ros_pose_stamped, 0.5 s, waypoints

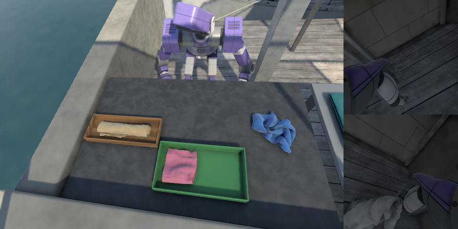R 390 -257 270, 4 -1 -100, 94 -33 4, 0, tips 17 44 122, 21 57 125, 5 55 125, -13 51 121. L 452 222 307, -9 -13 -99, -100 0 9, 39, tips 15 -20 124, 21 -74 125, 4 -74 125, -13 -74 122. Base. Camera 1181 40 1647, -51 -16 -85, -14 98 -11
right_pose: {position: {x: 0.3900, y: -0.2569, z: 0.2704}, orientation: {x: 0.815, y: 0.579, z: 0.011, w: 0.015}}
right_gripper: {position: 0.0000}
right_thumb: {thumb_x: 0.0169, thumb_y: 0.0438, thumb_z: 0.1220}
right_index: {index_x: 0.0213, index_y: 0.0570, index_z: 0.1254}
right_middle: {middle_x: 0.0046, middle_y: 0.0550, middle_z: 0.1246}
right_ring: {ring_x: -0.0126, ring_y: 0.0509, ring_z: 0.1213}
left_pose: {position: {x: 0.4524, y: 0.2224, z: 0.3071}, orientation: {x: 0.706, y: -0.704, z: 0.017, w: 0.079}}
left_gripper: {position: 0.0392}
left_thumb: {thumb_x: 0.0148, thumb_y: -0.0198, thumb_z: 0.1242}
left_index: {index_x: 0.0208, index_y: -0.0741, index_z: 0.1252}
left_middle: {middle_x: 0.0038, middle_y: -0.0739, middle_z: 0.1252}
left_ring: {ring_x: -0.0127, ring_y: -0.0743, ring_z: 0.1216}
base: {forward: 0.0000, left: 0.0000, turn_left: 0.000}

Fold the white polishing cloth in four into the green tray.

right_pose: {position: {x: 0.3899, y: -0.2567, z: 0.2839}, orientation: {x: 0.815, y: 0.579, z: 0.011, w: 0.014}}
right_thumb: {thumb_x: 0.0188, thumb_y: 0.0667, thumb_z: 0.1104}
right_index: {index_x: 0.0196, index_y: 0.0400, index_z: 0.1178}
right_middle: {middle_x: 0.0048, middle_y: 0.0471, middle_z: 0.1206}
right_ring: {ring_x: -0.0126, ring_y: 0.0508, ring_z: 0.1213}
left_pose: {position: {x: 0.4523, y: 0.2223, z: 0.3205}, orientation: {x: 0.706, y: -0.704, z: 0.017, w: 0.079}}
left_gripper: {position: 0.0393}
left_thumb: {thumb_x: 0.0149, thumb_y: -0.0196, thumb_z: 0.1242}
left_index: {index_x: 0.0207, index_y: -0.0737, index_z: 0.1252}
base: {forward: 0.0000, left: 0.0002, turn_left: 0.000}
